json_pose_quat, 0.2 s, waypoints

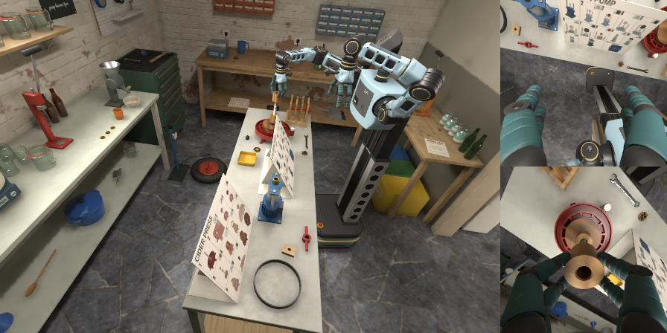R 554 -225 322, 1 1 -100, -49 87 0, 34, tips 19 -24 130, 19 26 131, -19 26 131, -19 -25 130. L 368 259 534, 0 0 -100, 0 -100 0, 112, tips 19 66 131, 19 -66 131, -19 -66 131, -19 66 131. Base. Camera 822 1283 1022, -6 -75 -66, -100 4 6
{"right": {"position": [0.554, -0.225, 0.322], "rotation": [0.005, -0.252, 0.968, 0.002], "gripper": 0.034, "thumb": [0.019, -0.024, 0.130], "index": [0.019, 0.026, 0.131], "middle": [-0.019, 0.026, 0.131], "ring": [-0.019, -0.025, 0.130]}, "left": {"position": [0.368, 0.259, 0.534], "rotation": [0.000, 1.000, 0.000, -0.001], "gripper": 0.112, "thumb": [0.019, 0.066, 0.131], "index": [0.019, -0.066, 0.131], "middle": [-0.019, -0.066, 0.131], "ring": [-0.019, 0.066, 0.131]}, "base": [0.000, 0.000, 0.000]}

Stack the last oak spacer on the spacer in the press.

{"right": {"position": [0.553, -0.224, 0.315], "gripper": 0.019, "thumb": [0.018, 0.003, 0.119], "index": [0.020, -0.019, 0.105], "middle": [-0.018, -0.019, 0.105], "ring": [-0.018, 0.019, 0.104]}}
